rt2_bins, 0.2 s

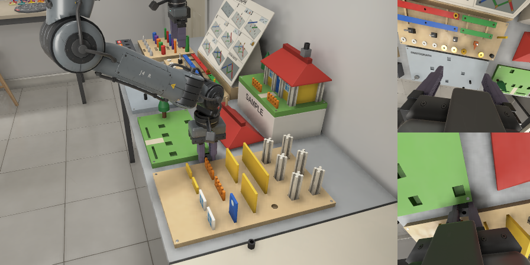R 253 -199 2, 0 0 -100, 100 -4 0, 23. L 300 280 196, 0 0 -100, 0 -100 0, 94. Base. Camera 2 -941 611, 24 80 -55, 95 -30 -1

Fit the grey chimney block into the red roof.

0 128 128 128 128 128 128 254 128 128 128 128 128 128 0 128 128 128
